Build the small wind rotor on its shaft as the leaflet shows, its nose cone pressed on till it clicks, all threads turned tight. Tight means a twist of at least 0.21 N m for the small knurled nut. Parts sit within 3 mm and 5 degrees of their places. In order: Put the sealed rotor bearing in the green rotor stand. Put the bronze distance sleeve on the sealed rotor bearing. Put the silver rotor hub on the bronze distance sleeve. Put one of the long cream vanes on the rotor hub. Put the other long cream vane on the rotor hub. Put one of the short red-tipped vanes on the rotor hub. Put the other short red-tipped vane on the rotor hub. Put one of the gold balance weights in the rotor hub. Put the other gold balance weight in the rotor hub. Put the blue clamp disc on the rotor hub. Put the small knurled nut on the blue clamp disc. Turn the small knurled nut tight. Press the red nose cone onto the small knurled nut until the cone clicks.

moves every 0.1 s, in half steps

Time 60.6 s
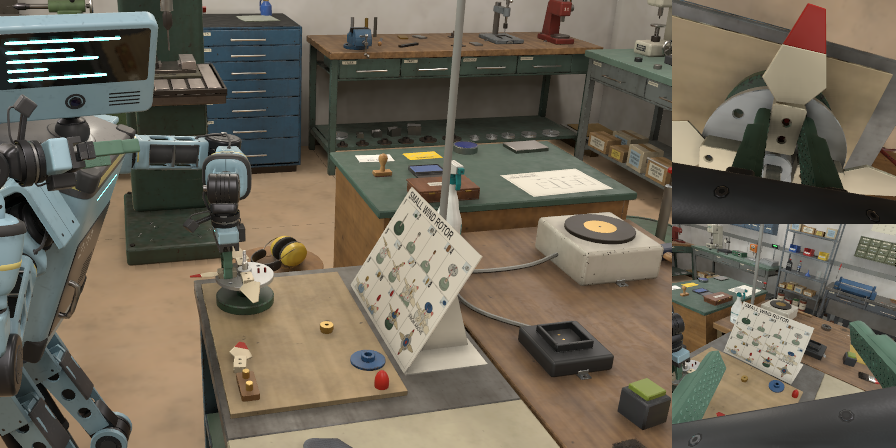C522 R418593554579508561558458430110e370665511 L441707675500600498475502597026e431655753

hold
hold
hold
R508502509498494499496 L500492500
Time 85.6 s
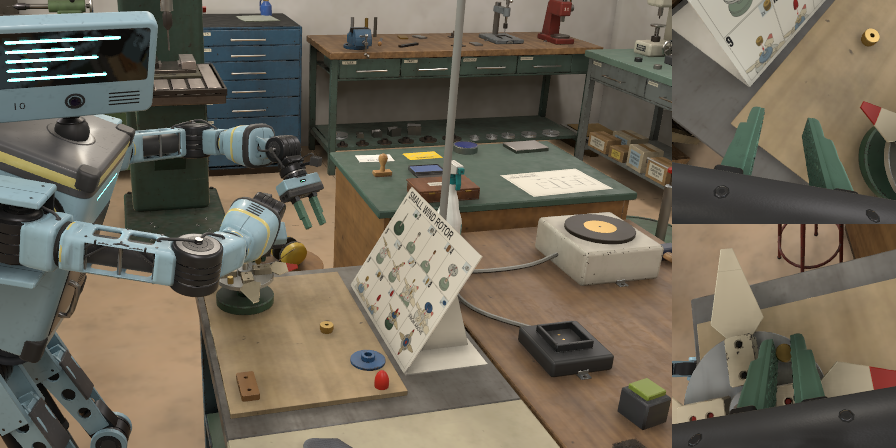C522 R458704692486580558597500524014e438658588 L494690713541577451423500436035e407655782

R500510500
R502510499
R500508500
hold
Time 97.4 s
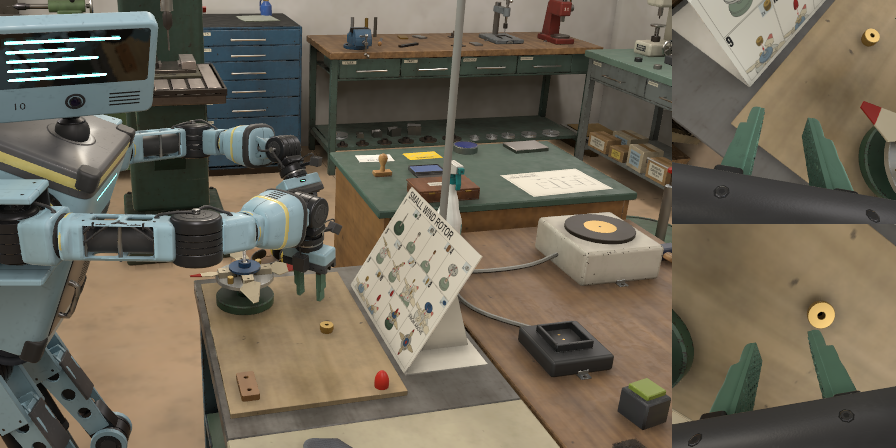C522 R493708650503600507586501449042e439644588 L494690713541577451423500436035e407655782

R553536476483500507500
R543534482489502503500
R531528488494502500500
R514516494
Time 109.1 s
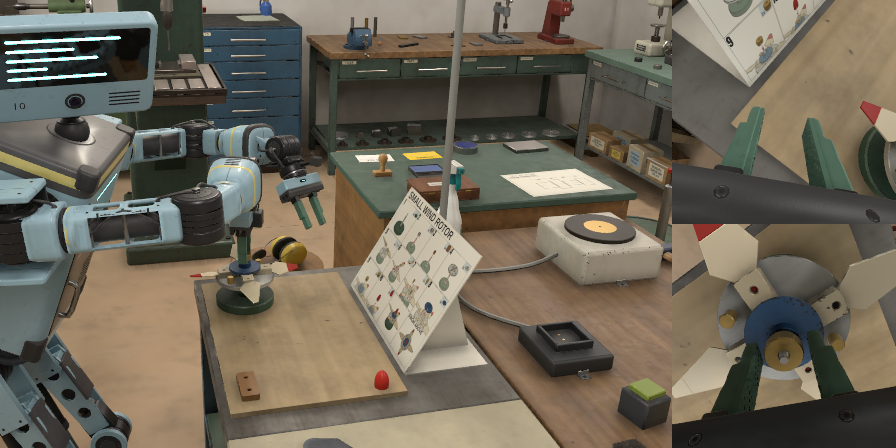C522 R452697678500600499497501600041e438639603 L494690713541577451423500436035e407655782

R500500500500392500500
R500500500500394500500
R500500500500392500500
R500500500500394500500
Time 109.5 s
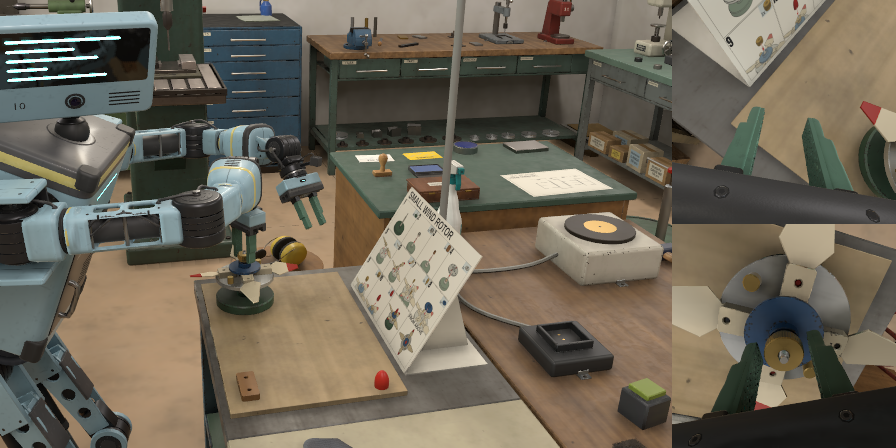C522 R452697678500600500426500567041e439640602 L494690713541577451423500436035e407655782

R500500500500430500500
R500500500500472500500
hold
R500500500500500500460
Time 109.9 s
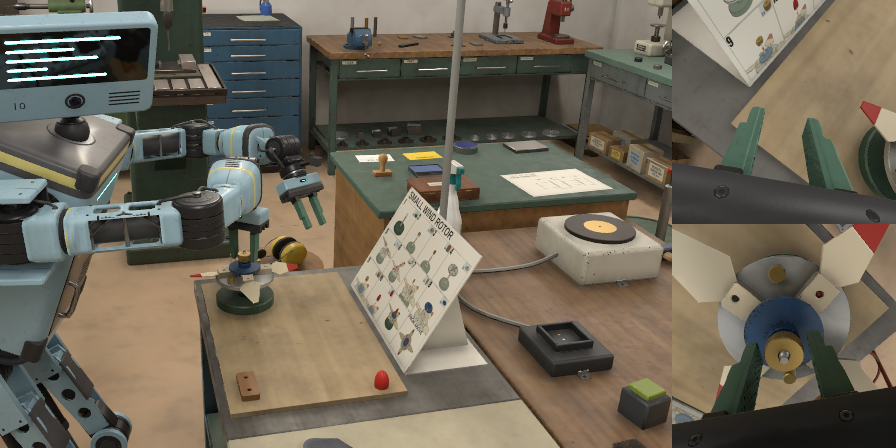C522 R452697678500600500408500540041e439641602 L494690713541577451423500436035e407655782

hold
hold
hold
R500500500500504500500
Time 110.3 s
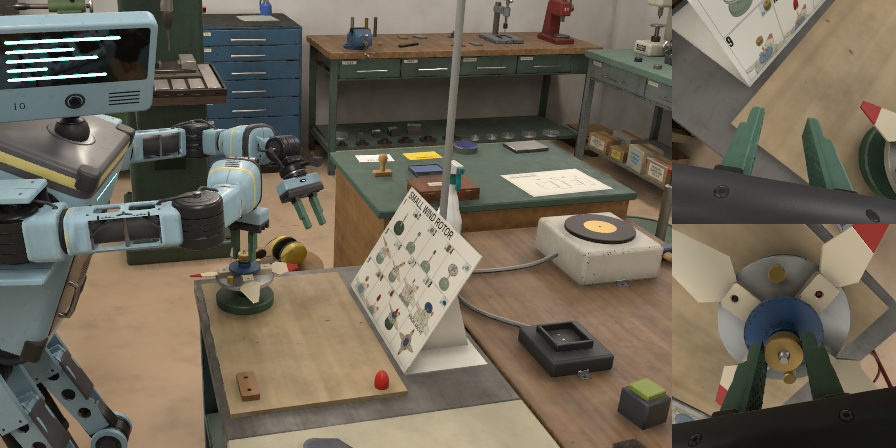C522 R452697678500600500408500540031e439641602 L494690713541577451423500436035e407655782

R500500500500536500500e499490502
R500500500500580500500
R500500500500604500500
R500500500500608500500
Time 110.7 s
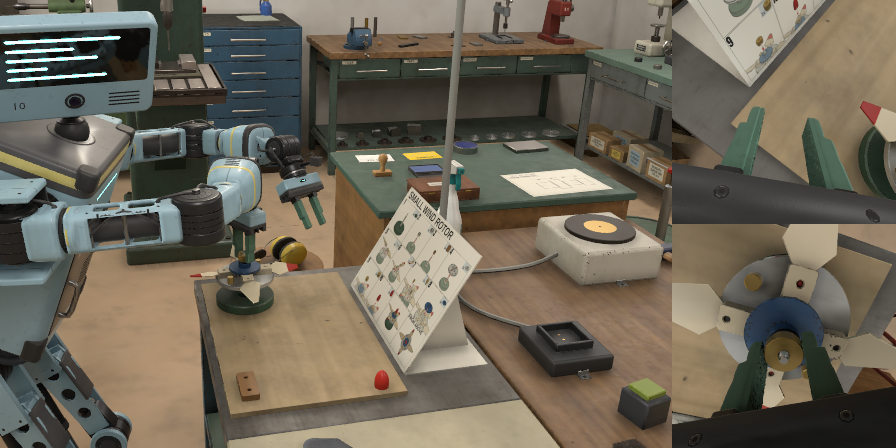C522 R452697678500600500438500579031e438639602 L494690713541577451423500436035e407655782

R500500500500608500500
R500500500500608500500
R500500500500608500500
R500500500500608500500
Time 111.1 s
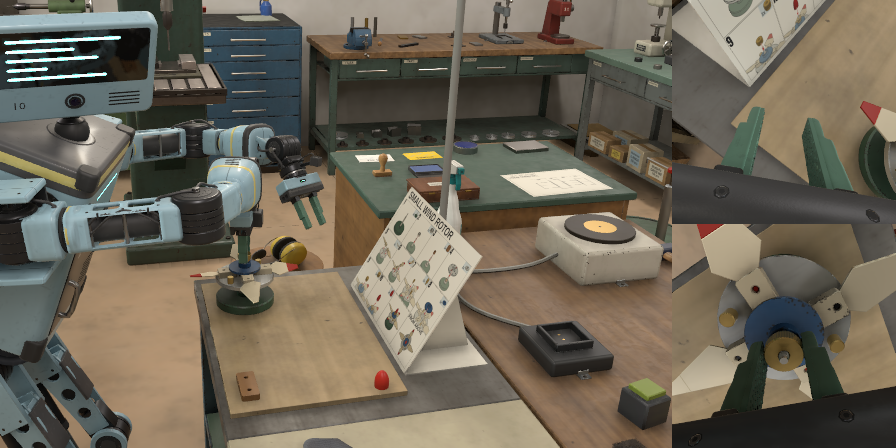C522 R452697678500600499514501599031e438639603 L494690713541577451423500436035e407655782

R500500500500608500500
R500500500500610500500e499488502
R500500500500610500500
R500500500500608500500
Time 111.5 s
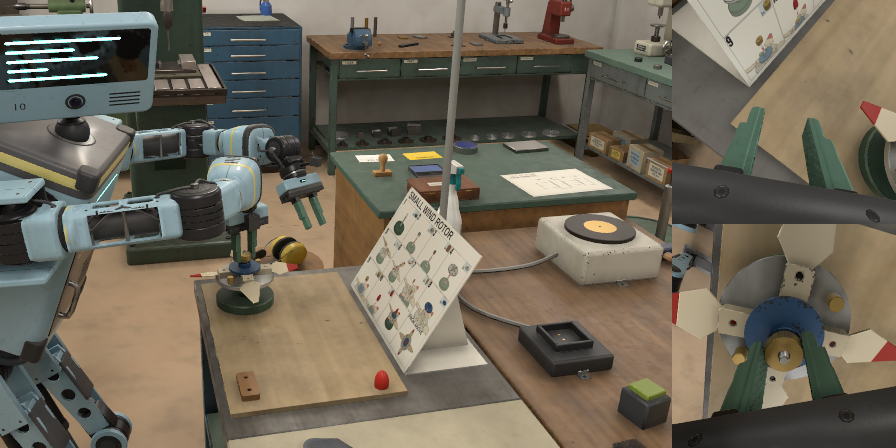C522 R452698678500600499582501558031e438637603 L494690713541577451423500436035e407656782

R500500500500608500500
R500500500500608500500
R500500500500610500500
R500500500501610498500
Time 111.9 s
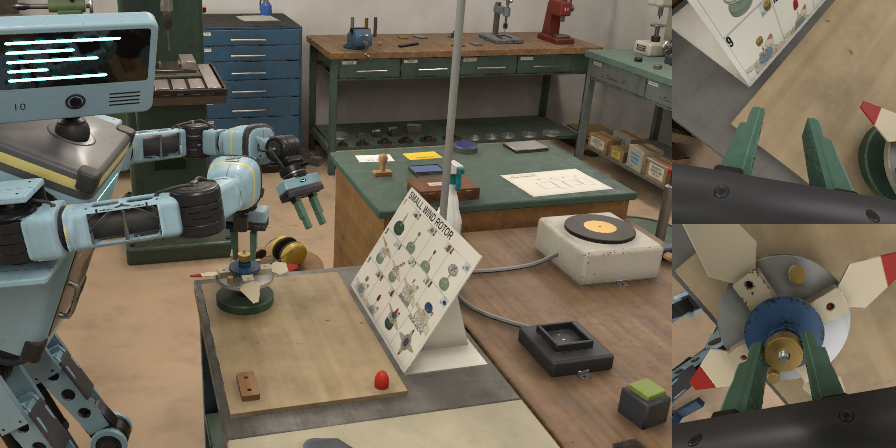C522 R452698678500600499598500480031e438636603 L494690713541577451423500436035e407656782

R500500500501608498500
R500500500500608500500e498486501
R500500500500608500500
R502500501500608500500
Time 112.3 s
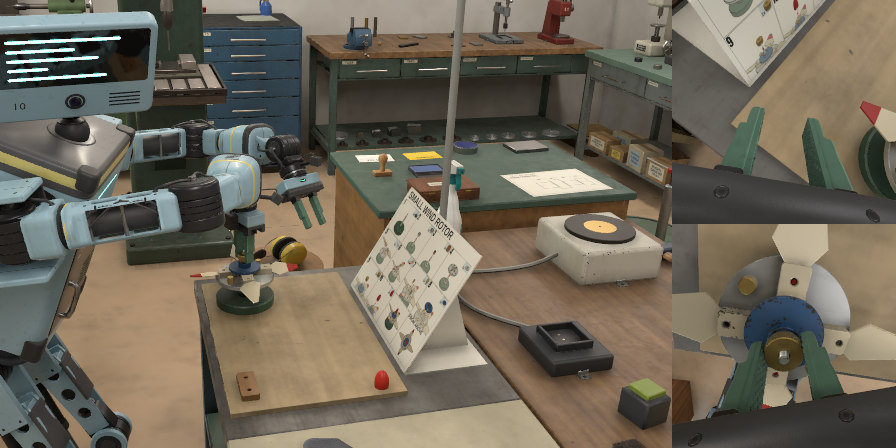C522 R452698678500600499553500415031e438633603 L494690713541577451423500436035e407655782

R502500501500608500500
R502500501501610498500
R500500500500610500500
R500500500500608500500
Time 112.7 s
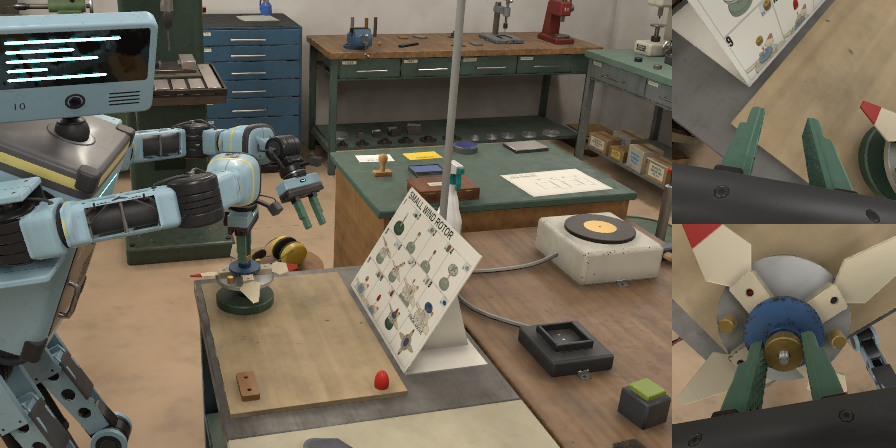C522 R452698678500600499475499403031e437631604 L494690713541577451423500436035e407655782

R500500500500608500500
R502500501500610500500e495480503
R502500501501610498500
R502500501501606498500
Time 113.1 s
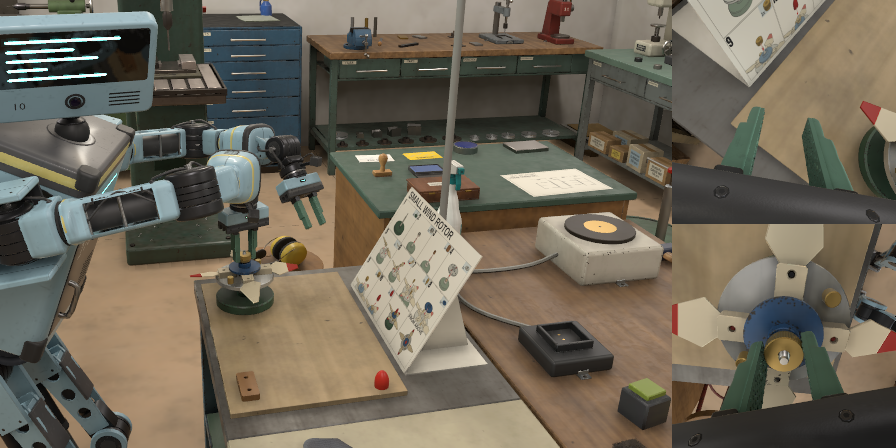C522 R452698678500600499412499452031e437627604 L494690713541577451423500436035e407655782

R500500500500572500500
hold
hold
R500500500500500500500
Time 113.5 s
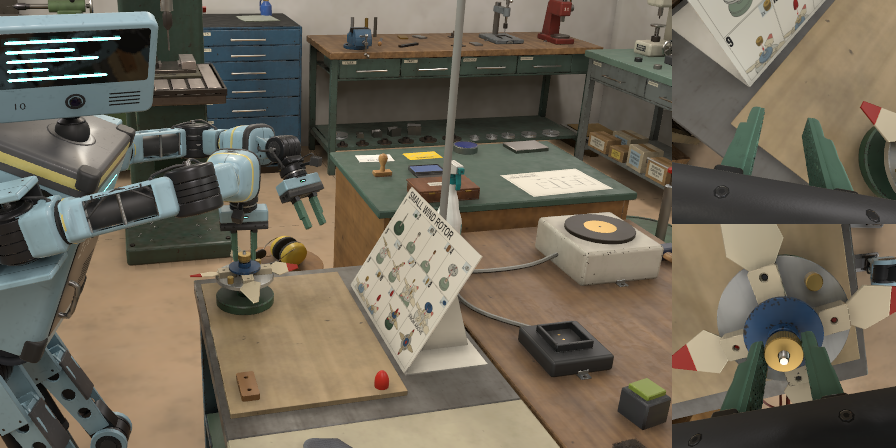C522 R452698678500600499402500482031e436626605 L494690713541577451423500436035e407655782

R500500500500500500510
hold
hold
hold
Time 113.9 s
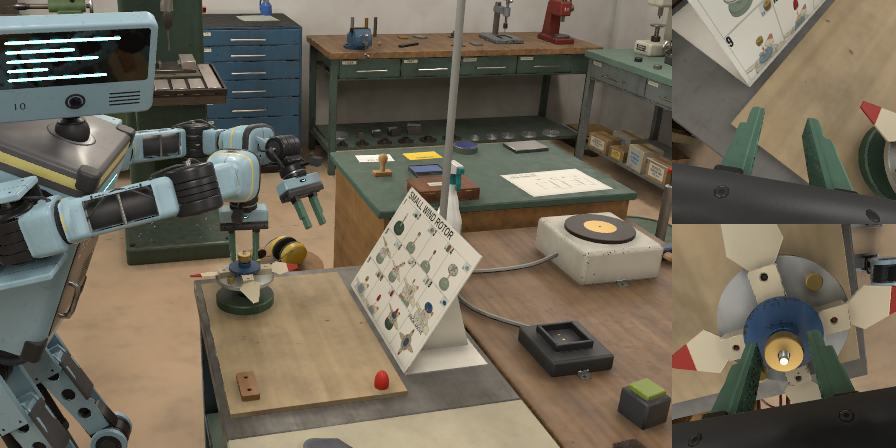C522 R452698678500600499402500482041e436626605 L494690713541577451423500436035e407655782

R500500500500498500500
R500500500500464500500
R500500500500420500500
R500500500500398500500
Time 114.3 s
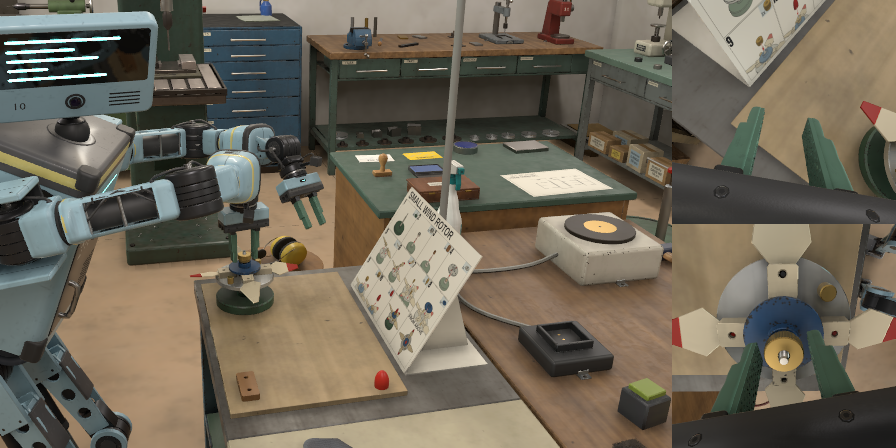C522 R452698678500600499416499446041e437628604 L494690713541577451423500436035e407655782

R500500500500392500500
R500502500500392500500
R500500500500392500500
R500500500500390500500
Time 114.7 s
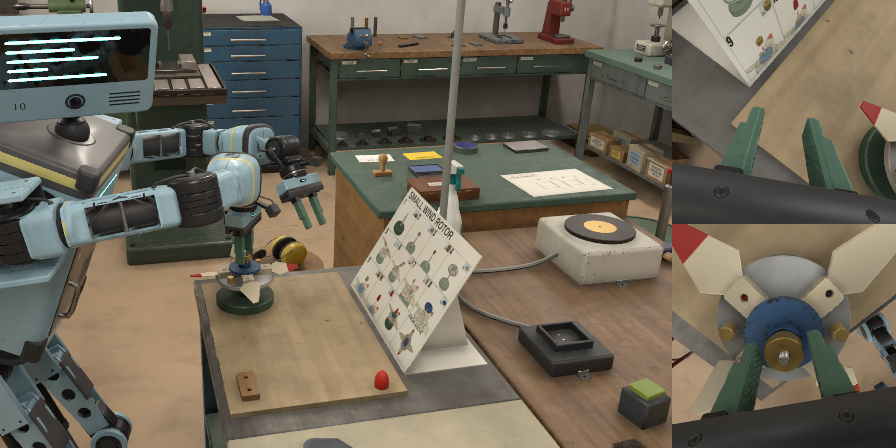C522 R452698678500600499481499402041e437631604 L494690713541577451423500436035e407655782

R500500500500390500500
R500500500500392500500
R500500500500392500500
R502500501500392500500
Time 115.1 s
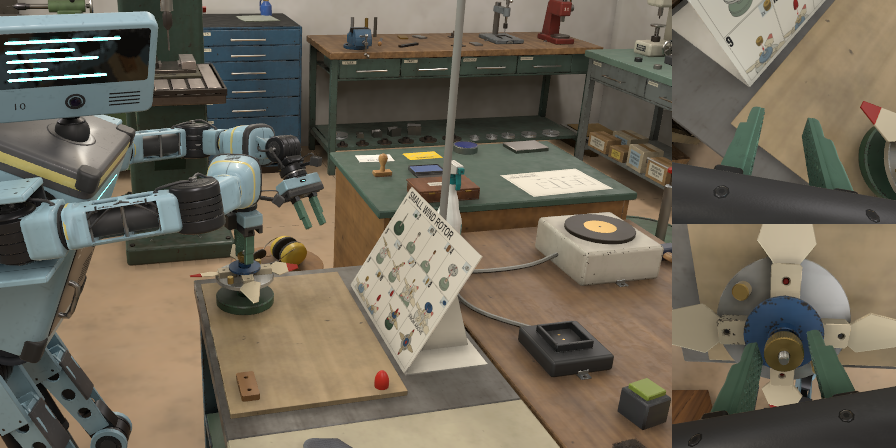C522 R452698678500600499558500419041e438634603 L494690713541577451423500436035e407655782

R500500500500392500500
R500502500500392500500e501502498
R500500500500392500500
R500500500500392500500
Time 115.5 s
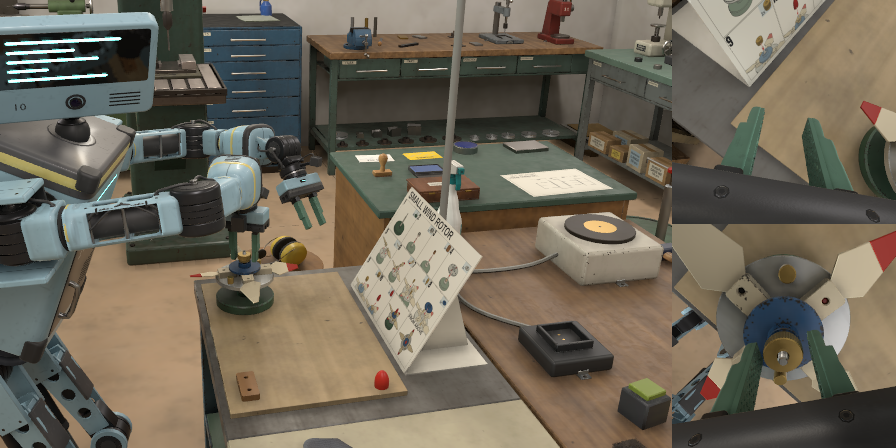C522 R452698678500600499599500486041e438635603 L494690713541577451423500436035e407656782

R500500500500392500500
R500500500500390500500
R500500500500390500500
R500500500500392500500
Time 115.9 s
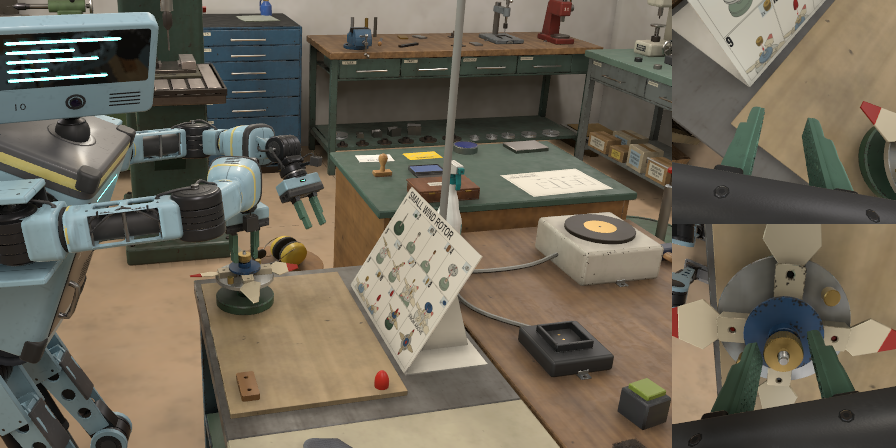C522 R452698678500600499578500563041e438637603 L494690713541577451423500436035e407656782

R500500500500392500500
R500500500500392500500
R500500500500392500500
R500500500500392500500
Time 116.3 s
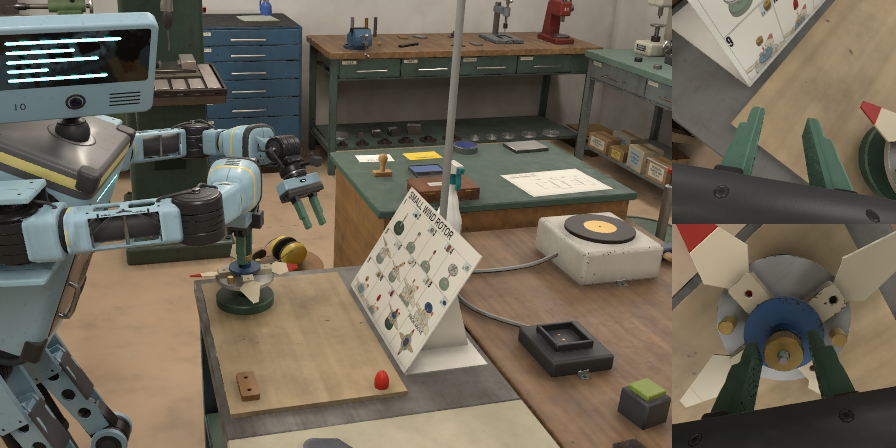C522 R452698678500600500508500600041e439639602 L494690713541577451423500436035e407656782

R500500500500392500500
R500500500500390500500
R500500500498390499500e499498502
R500500500498392499500
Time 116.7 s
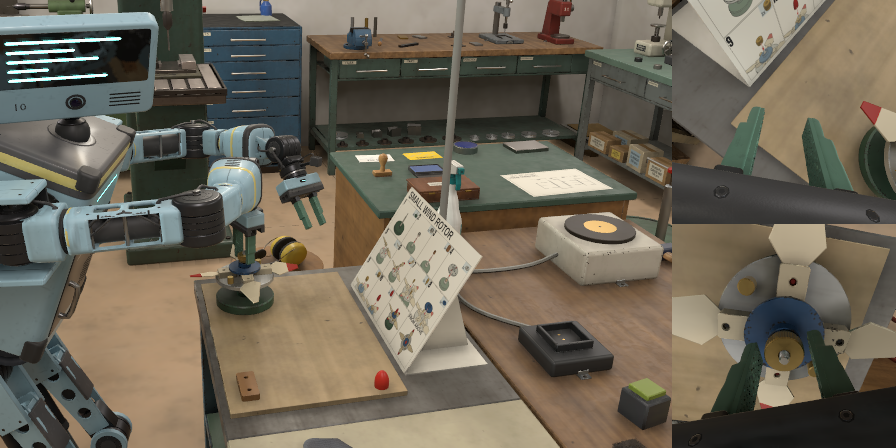C522 R452698678500600499433500574041e439640602 L494690713541577451423500436035e407656782

R500500500500394500500
R500500500500428500500
R500500500500472500500
R500500500
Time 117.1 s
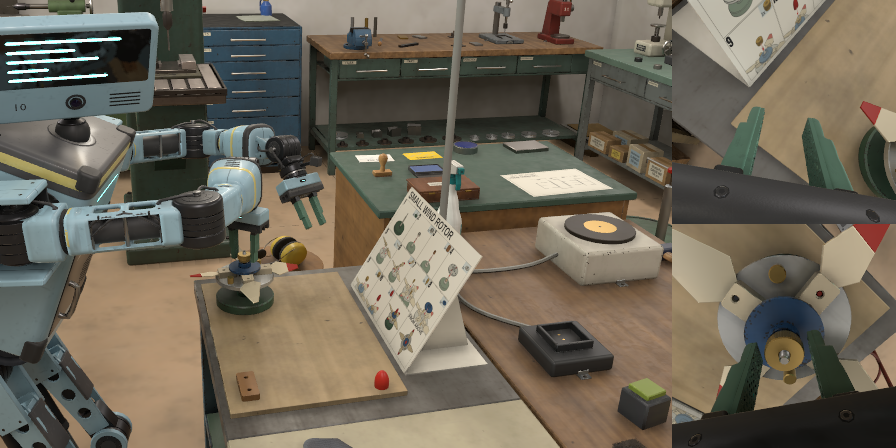C522 R452698678500600500408500540041e439640602 L494690713541577451423500436035e407656782

R500500500500500500460
hold
hold
hold
R500500500500504500500
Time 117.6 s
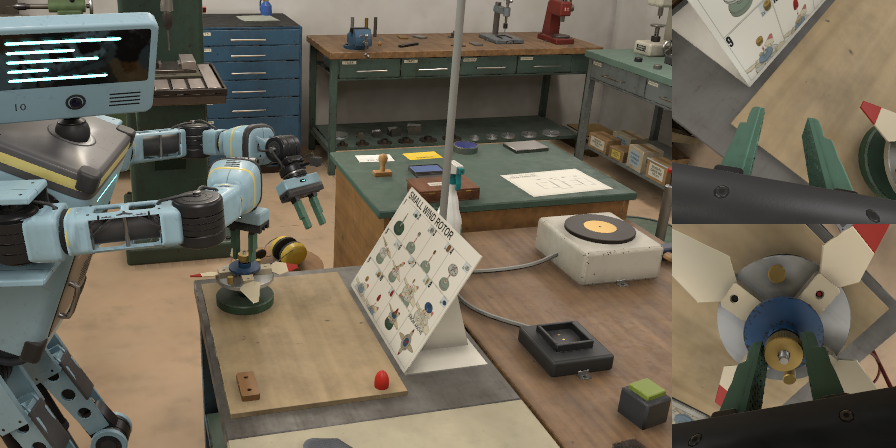C522 R452698678500600500408500540031e439640602 L494690713541577451423500436035e407656782

R500500500500536500500
R500500500500580500500
R500500500500602500500
R500502500500608500500
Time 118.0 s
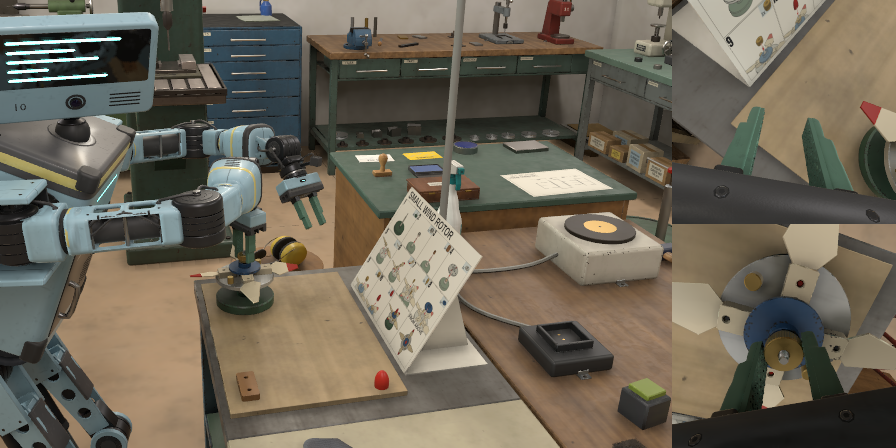C522 R452698678500600500438500578031e439640602 L494690713541577451423500436035e407656782

R500500500500610500500
R500500500500608500500e498490499
R500500500500608500500
R500500500500608500500
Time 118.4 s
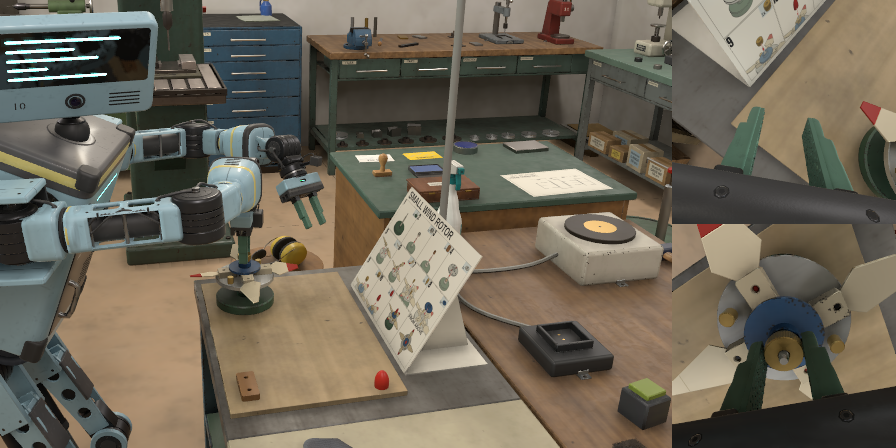C522 R452698678500600499514501599031e438638603 L494690713541577451423500436035e407655782

R500500500500608500500
R500500500500610500500
R500500500500610500500
R500500500500608500500
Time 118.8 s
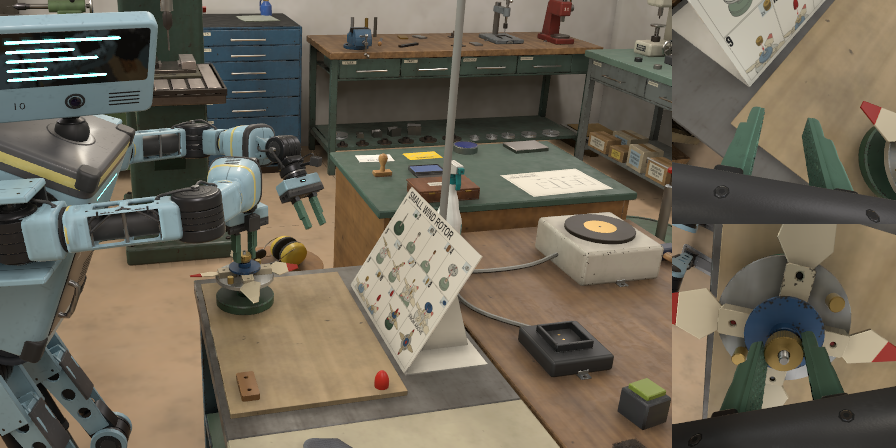C522 R452698678500600499582501558031e438638603 L494690713541577451423500436035e407655782

R500500500500608500500e499490502
R500500500500608500500
R500500500501608498500
R502500501501610498500
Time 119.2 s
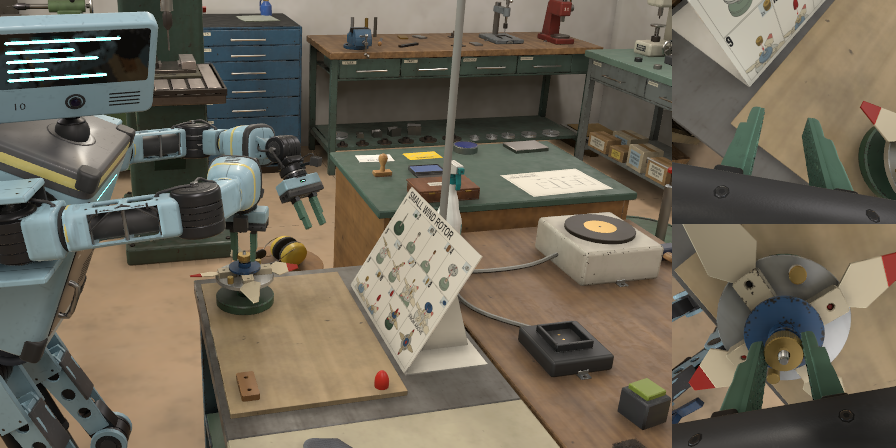C522 R452698678500600499598500481031e438636603 L494690713541577451423500436035e407656782

R502500501500610500500
R502500501500608500500e498486501
R502500501500608500500
R502500501500608500500
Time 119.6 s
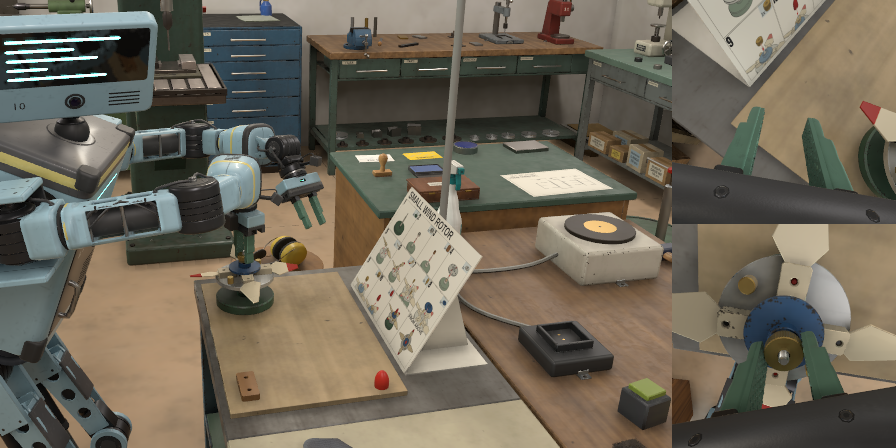C522 R452698678500600499553500416031e438634603 L494690713541577451423500436035e407655782

R502500501500610500500
R502500501501610498500
R502500501501608498500
R502500501500608500500
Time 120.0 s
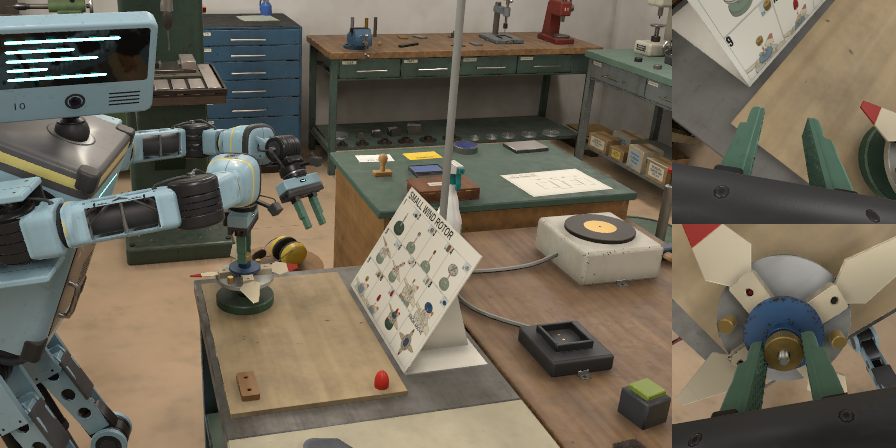C522 R452698678500600499475499403031e437631603 L494690713541577451423500436035e407655782

R502500501500610500500
R502500501500608500500
R502500501500608500500e495480503
R502500501500606500500
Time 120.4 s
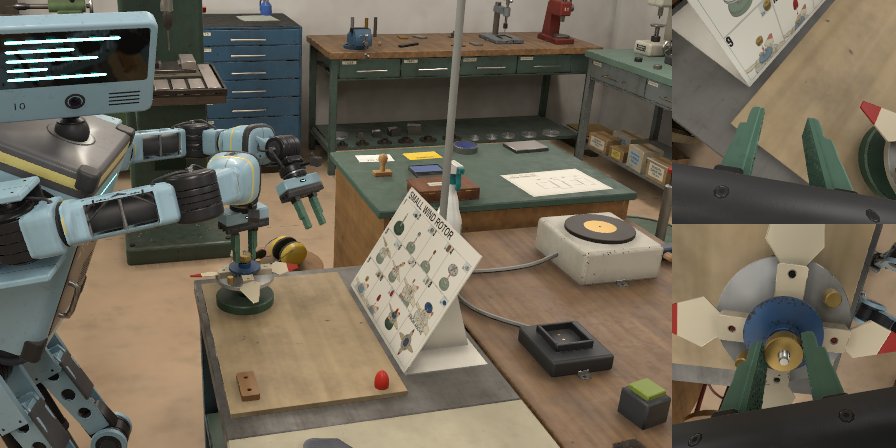C522 R452698678500600499413499451031e437629604 L494690713541577451423500436035e407655782

R502500501500572500500
R500500500500530500500
hold
hold
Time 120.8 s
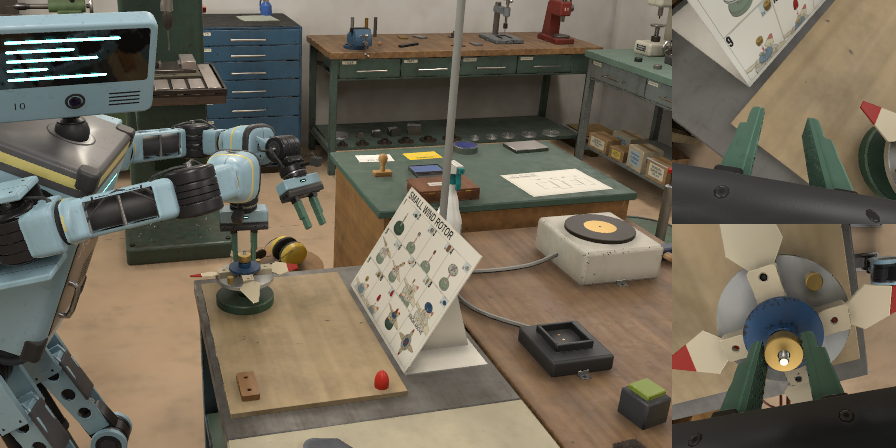C522 R452698678500600499402499482031e436627605 L494690713541577451423500436035e407655782

R500500500500500500510
hold
hold
hold
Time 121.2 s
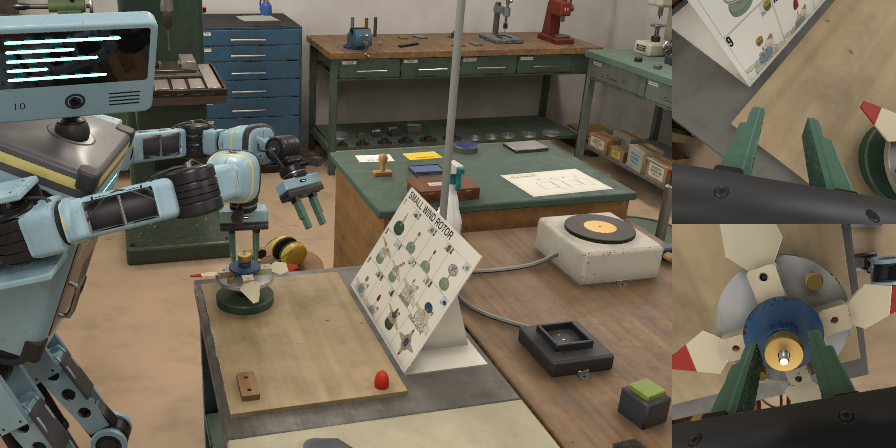C522 R452698678500600499402499482041e436627605 L494690713541577451423500436035e407655782

R500500500500496500500
R500500500500462500500
R500500500500420500500
R500500500500398500500
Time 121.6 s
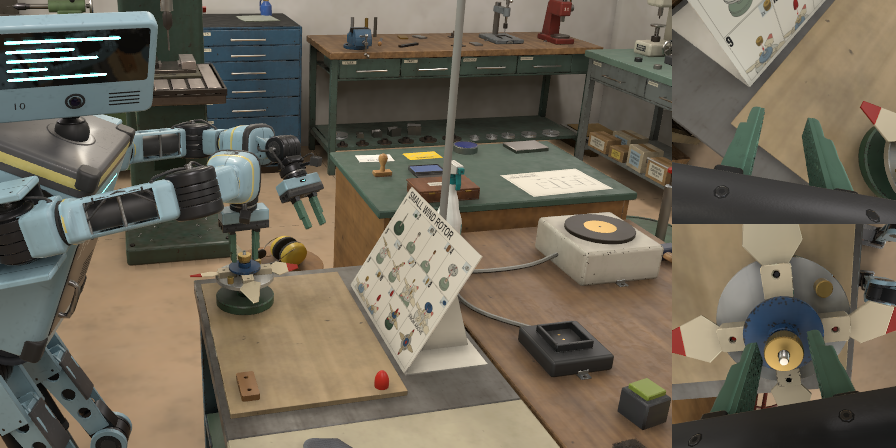C522 R452698678500600499411499455041e437628604 L494690713541577451423500436035e407655782

R500502500500392500500
R500500500500392500500
R500500500500392500500
R500500500500392500500
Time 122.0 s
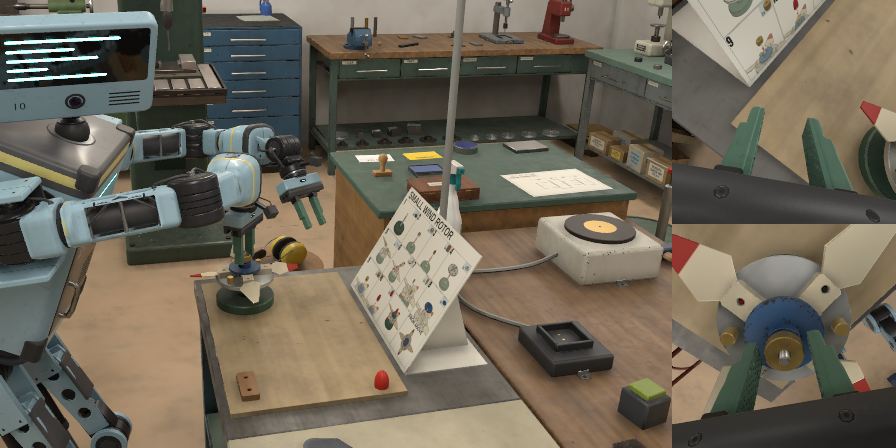C522 R452698678499600499471499404041e437632604 L494690713541577451423500436035e407655782

R500500500501390498500
R500500500500390500500
R500500500500392500500
R500500500500392500500
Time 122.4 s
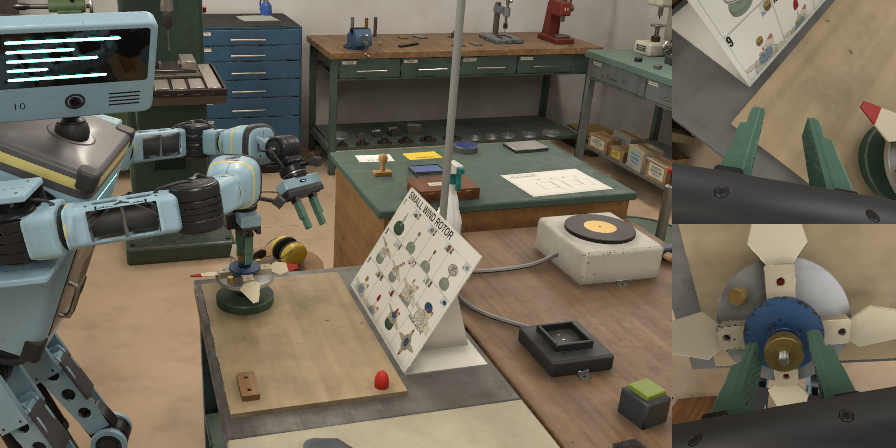C522 R452698678500600500550500413041e438634603 L494690713541577451423500436035e407655782

R500502500500392500500
R500502500500392500500e501502498
R500500500500390500500
R500498500500390500500
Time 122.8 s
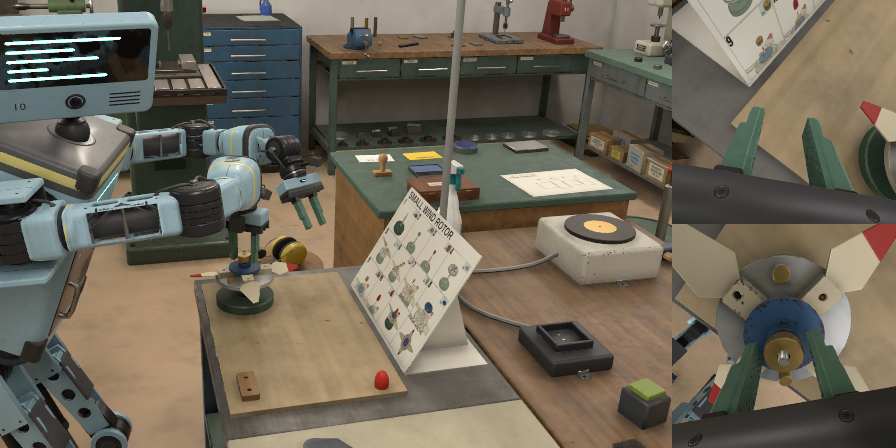C522 R452698678500600500597500477041e438635603 L494690713541577451423500436035e407656782

R500500500500392500500
R500500500500392500500
R500500500500392500500
R500500500500392500500
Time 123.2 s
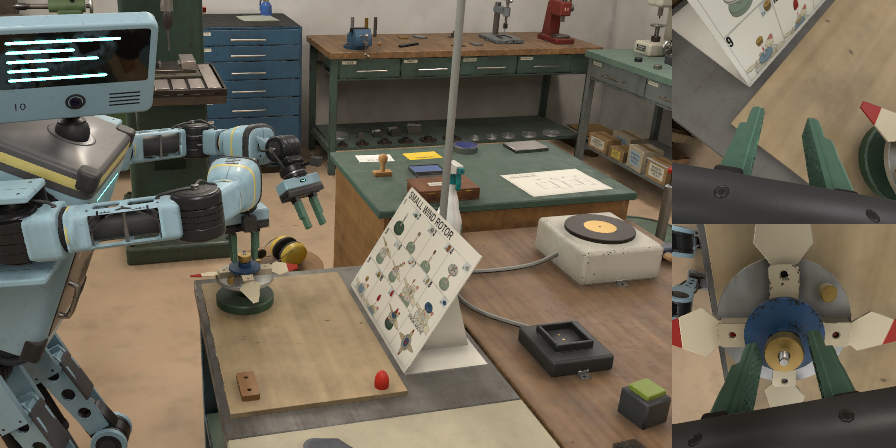C522 R452698678500600500584500555041e438638603 L494690713541577451423500436035e407656782

R500500500500392500500
R500500500500390500500
R500500500500390500500
R500500500500392500500
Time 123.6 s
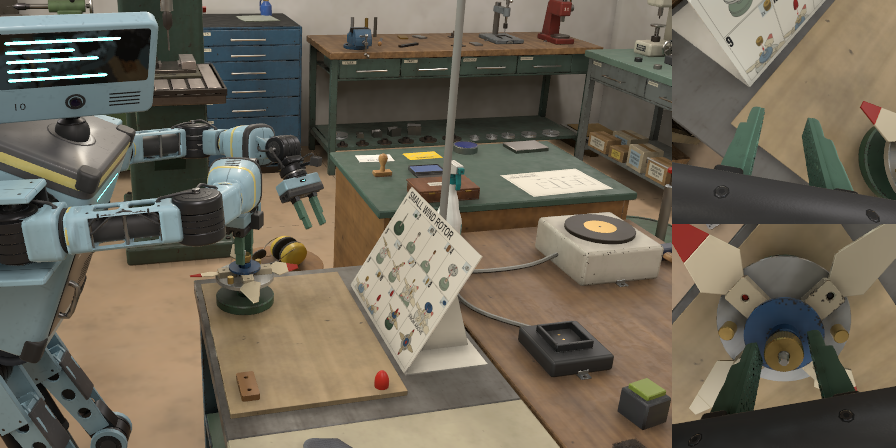C522 R452698678500600500517500599041e439639602 L494690713541577451423500436035e407656782

R500500500500392500500
R500500500498392499500
R500500500498392499500
R500500500500390500500e500498500
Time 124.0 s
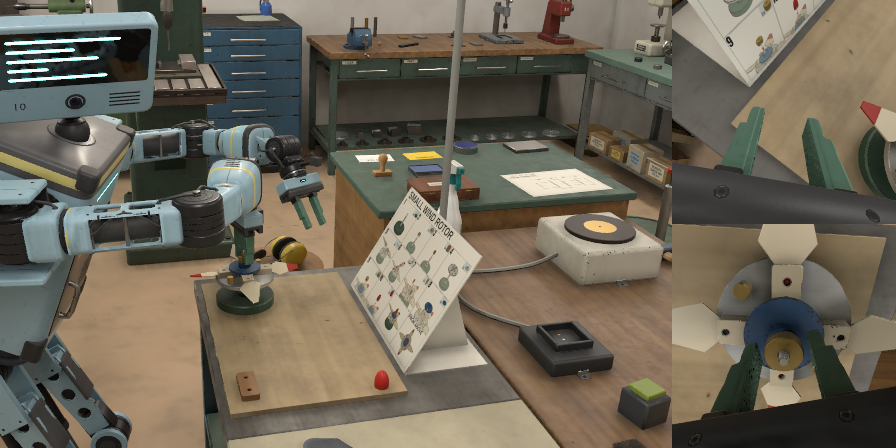C522 R452698678500600499441501580041e439640603 L494690713541577451423500436035e407656782

R500502500500394500500
R500500500500428500500
R500500500500470500500
hold
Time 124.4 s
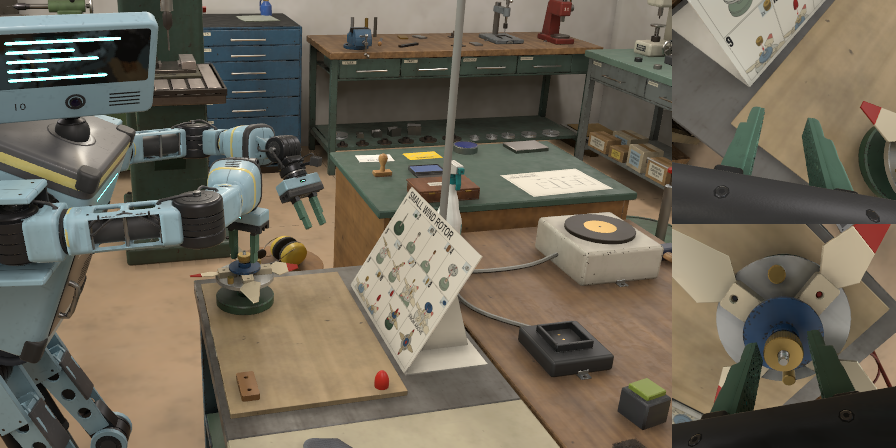C522 R452698678500600500408500539041e439640602 L494690713541577451423500436035e407656782

R500500500500500500460
R500500500
hold
hold
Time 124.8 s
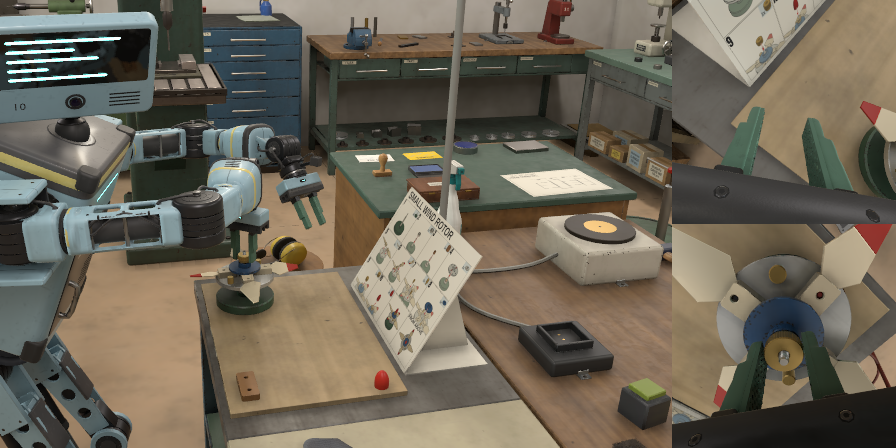C522 R452698678500600500408500539032e439640602 L494690713541577451423500436035e407656782

R500500500500504500500
R500500500500538500500
R500500500500580500500
R500500500500602500500
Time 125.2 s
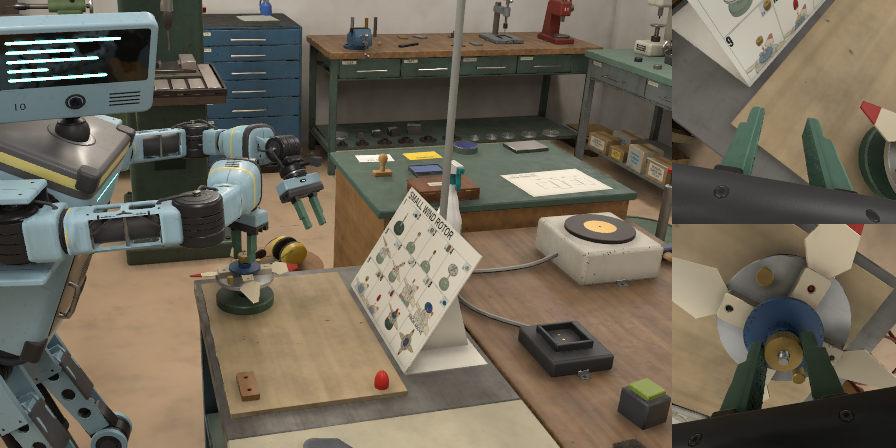C522 R452698678500600500423500564031e439640602 L494690713541577451423500436035e407656782

R500500500500608500500
R500500500500608500500
R500500500500608500500
R500500500500608500500
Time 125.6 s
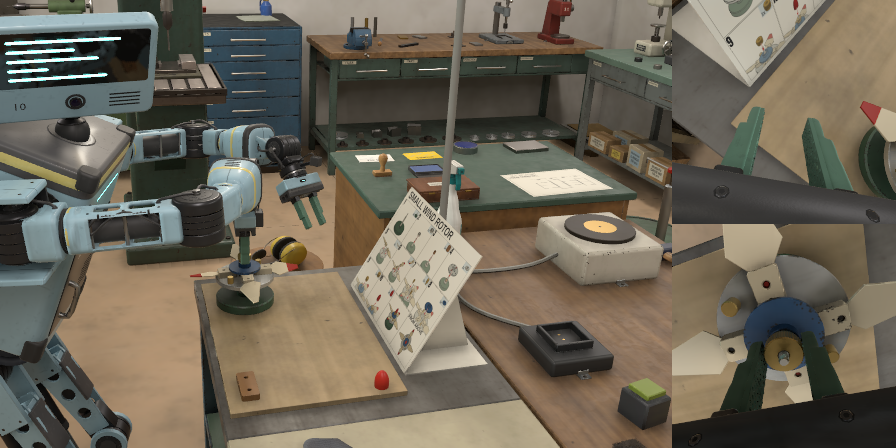C522 R452698678500600499493501600031e439640603 L494690713541577451423500436035e407656782

R500500500500610500500e499488498
R500500500500610500500
R500500500500608500500
R500500500500608500500
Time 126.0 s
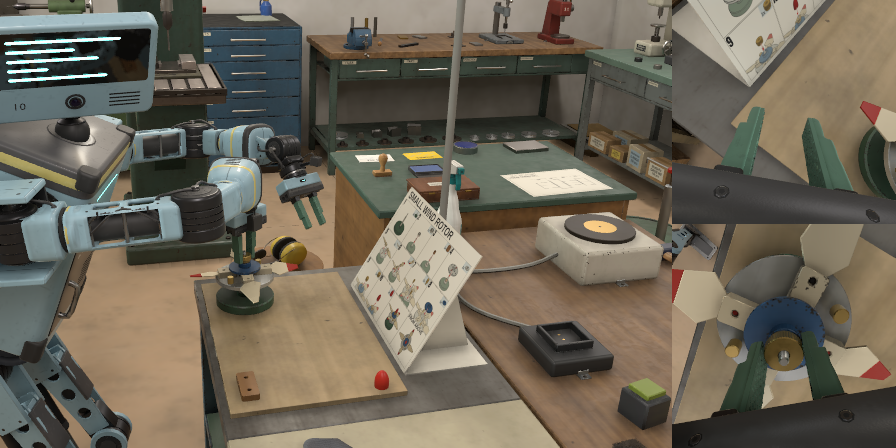C522 R452698678500600499568501574031e438638603 L494690713541577451423500436035e407656782

R500500500500608500500
R500500500500608500500
R500500500500610500500
R500500500500610500500
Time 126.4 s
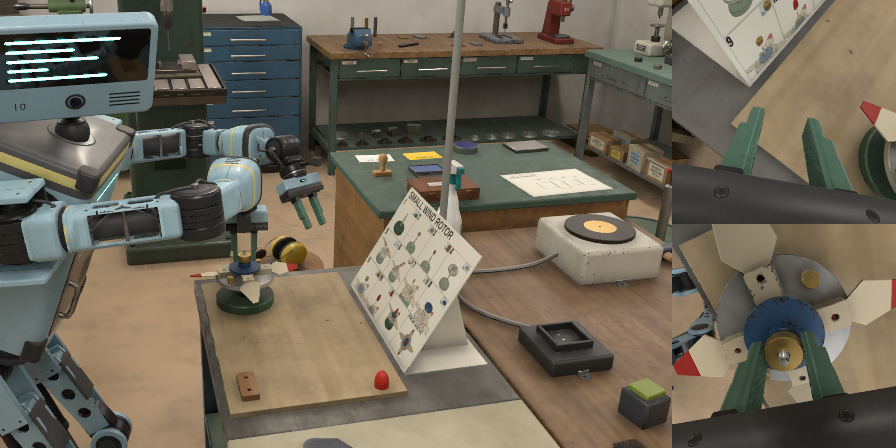C522 R452698678500600499600500501031e438637603 L494690713541577451423500436035e407656782

R500500500500608500500
R502500501501608498500e498486499
R502500501501608498500
R502500501500610500500
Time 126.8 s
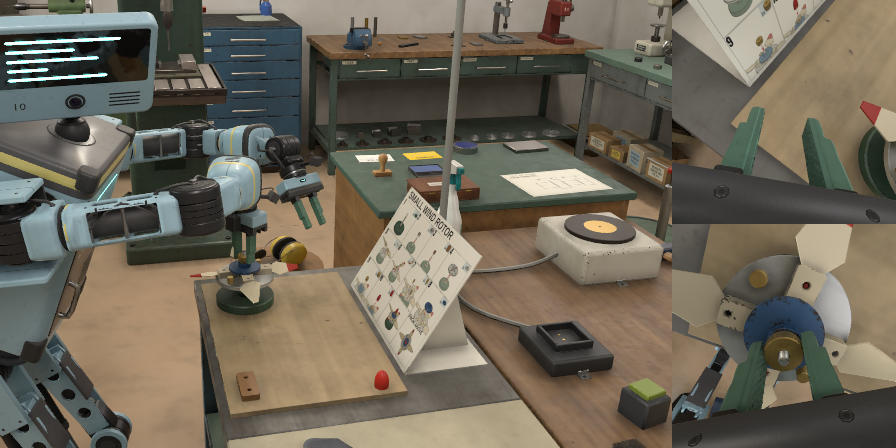C522 R452698678500600500570500429031e438635603 L494690713541577451423500436035e407656782

R502500501500610500500
R502500501500608500500
R502500501500608500500
R502500501500608500500
